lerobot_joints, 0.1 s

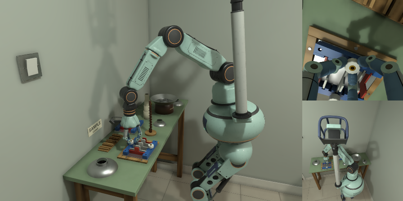R joints -31 45 93 -7 35 142, 437 285 47, -1 0 -100, -27 -96 0, 22, tips 0 -19 146, 17 9 146, -16 9 146. Torso joints 265. Base. Camera 126 1280 634, 19 -92 -33, -98 -19 -2
{"j1.pos": -31.1, "j2.pos": 44.6, "j3.pos": 93.3, "j4.pos": -6.9, "j5.pos": 35.1, "j6.pos": 142.3, "grip.pos": 15, "thumb_x.pos": 0.0, "thumb_y.pos": -19.3, "thumb_z.pos": 145.9, "index_x.pos": 16.6, "index_y.pos": 8.9, "index_z.pos": 145.7, "middle_x.pos": -16.1, "middle_y.pos": 9.4, "middle_z.pos": 145.8, "t1.pos": 265.0, "forward.pos": 0.0, "left.pos": 0.0, "turn_left.pos": 0.0}

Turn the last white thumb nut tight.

{"j1.pos": -31.1, "j2.pos": 44.7, "j3.pos": 93.2, "j4.pos": -6.9, "j5.pos": 35.3, "j6.pos": 162.6, "grip.pos": 6, "thumb_x.pos": 0.0, "thumb_y.pos": -18.3, "thumb_z.pos": 145.4, "index_x.pos": 15.1, "index_y.pos": 7.9, "index_z.pos": 145.2, "middle_x.pos": -14.7, "middle_y.pos": 8.5, "middle_z.pos": 145.3, "t1.pos": 265.0, "forward.pos": -0.2, "left.pos": -0.1, "turn_left.pos": 0.0}
